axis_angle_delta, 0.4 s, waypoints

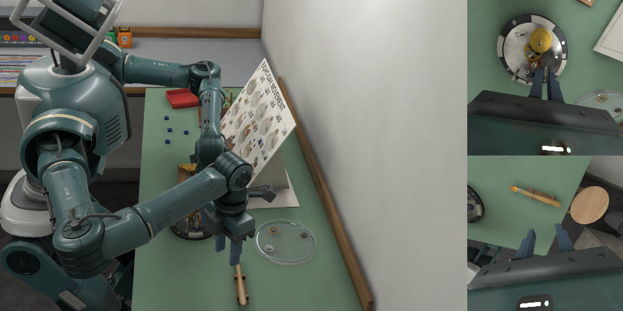R 400 -369 141, 0 0 -100, 56 -83 0, 40. L 364 -131 36, 0 -1 -100, 99 17 0, 10. Base. Camera 328 -1206 935, 7 83 -55, 100 -5 5

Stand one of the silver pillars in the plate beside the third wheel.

right position: 0.0 0.1 0.1
left rotation: 0.25 -0.78 -0.57 0.6; gripper: 2.1
base: -0.1 0.0 0.0
